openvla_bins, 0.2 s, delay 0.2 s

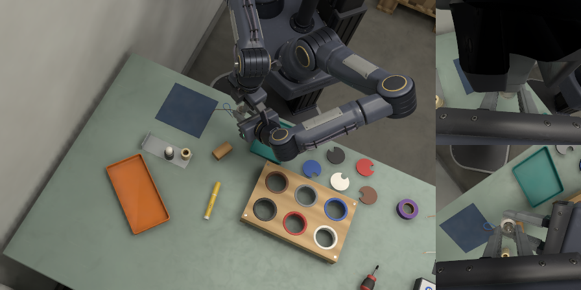R 72 -117 1435, -8 39 92, 62 74 -26, 21. L 71 -99 1470, -46 -44 77, 86 -44 26, 29. Camera 1450, 8 -39 -92

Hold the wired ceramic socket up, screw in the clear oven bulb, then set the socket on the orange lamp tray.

128 128 128 121 160 205 44 128 128 128 128 128 128 54
